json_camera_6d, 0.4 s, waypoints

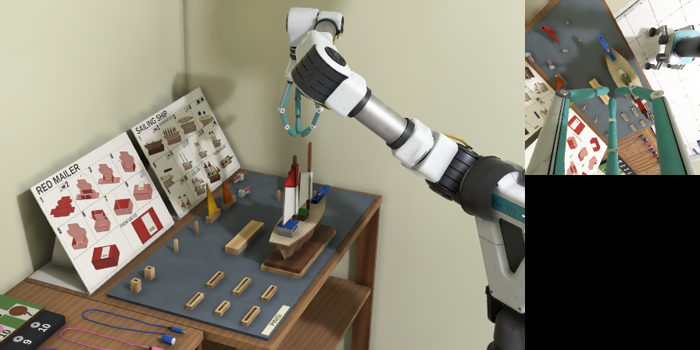R 96 -113 2171, -1 91 41, 4 41 -91, 15, tips 0 -15 198, 10 7 197, -12 7 197. Base. Camera 1118, 1 -91 -41
{"arm": {"position": [0.096, -0.113, 2.171], "rotation": [0.999, -0.009, 0.045, 0.044, 0.411, -0.911], "gripper": 0.015, "thumb": [0.000, -0.015, 0.198], "index": [0.010, 0.007, 0.197], "middle": [-0.012, 0.007, 0.197]}, "base": [0.000, 0.000, 0.000]}

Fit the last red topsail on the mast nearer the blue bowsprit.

{"arm": {"position": [0.100, -0.099, 2.217], "rotation": [0.999, -0.006, 0.046, 0.045, 0.417, -0.908], "gripper": 0.024, "thumb": [0.000, -0.019, 0.199], "index": [0.015, 0.009, 0.199], "middle": [-0.016, 0.010, 0.199]}, "base": [0.000, 0.000, 0.000]}
